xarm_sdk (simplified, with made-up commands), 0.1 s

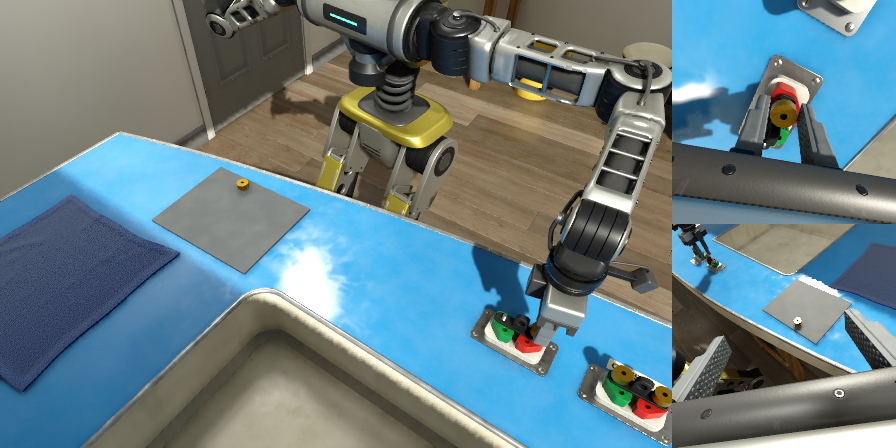R 250 -246 323, 46 77 -44, 86 -50 2, 110. L 305 599 62, 0 0 -100, 93 37 0, 28. Base. Camera 784 671 688, -48 -51 -72, -71 70 -3
right.set_servo_cartesian([250.0, -245.8, 323.0, 177.7, -64.0, 61.9])
right.set_gripper_position(850)
left.set_servo_cartesian([304.6, 599.1, 61.7, 180.0, 0.3, 111.6])
left.set_gripper_position(214)
base.move(0.0, 0.0, 0.0)

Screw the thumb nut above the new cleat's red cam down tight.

right.set_servo_cartesian([250.0, -245.8, 323.1, 177.8, -64.1, 61.9])
left.set_servo_cartesian([303.2, 598.7, 61.7, 180.0, 0.3, 137.6])
